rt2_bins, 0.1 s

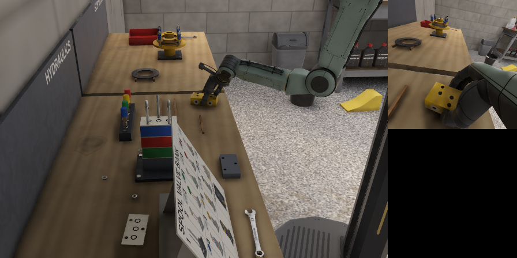R 621 -178 27, 42 5 -91, 15 -99 1, 51, tips 19 21 149, 31 90 150, 8 90 150, -13 49 79. Base. Camera 172 1244 733, 29 -82 -50, -94 -33 1

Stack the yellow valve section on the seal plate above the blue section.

0 128 128 128 128 128 128 178 128 131 127 128 126 128 128 126 128 128 128 127 128 128 128
